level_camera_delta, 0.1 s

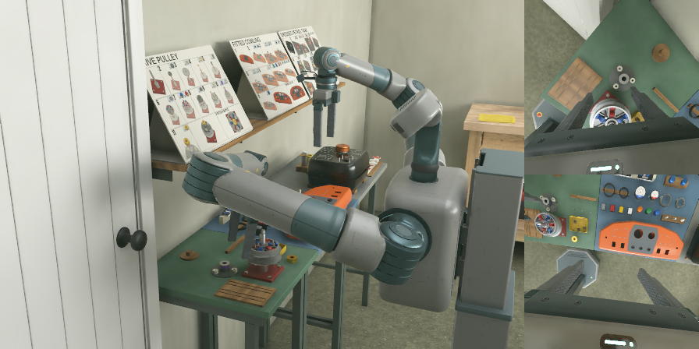R 206 478 1846, 0 100 0, 40 0 92, 128. L -65 730 1554, -16 99 7, -44 -13 89, 90. Camera 1632, 0 31 95, 100 0 0

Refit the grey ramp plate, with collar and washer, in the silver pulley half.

R500500500500500500500 L460534529492549500510
